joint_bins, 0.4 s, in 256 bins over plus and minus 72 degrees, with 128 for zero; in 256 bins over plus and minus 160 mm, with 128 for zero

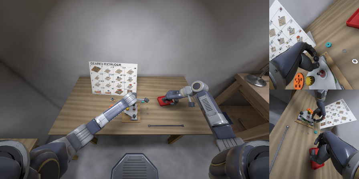R joints 62 45 -68 80 75 -82 -65, 481 -252 127, 0 0 -100, 34 94 0, 10, tips 17 29 107, 18 65 108, 6 43 74, -10 40 66, -21 39 60. L joints 12 32 -63 79 2 -69 49, 526 3 71, -1 0 -100, -100 7 1, 32, tips 15 -23 125, 24 -70 126, 6 -70 125, -10 -42 63, -22 -40 57. Torso joints 716. Base. Head 0 50. Camera 111 -1 733, 64 0 -77, 0 -100 0

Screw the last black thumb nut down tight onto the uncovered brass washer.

128 128 128 128 128 128 128 26 128 128 128 128 128 128 128 128 128 128 128 128 128 128 128 123 128 130 126 123 123 140 84 128 128 128 128 128 128 128 128 128 128 128 129 129 128 129 128 128 128 128 128 128
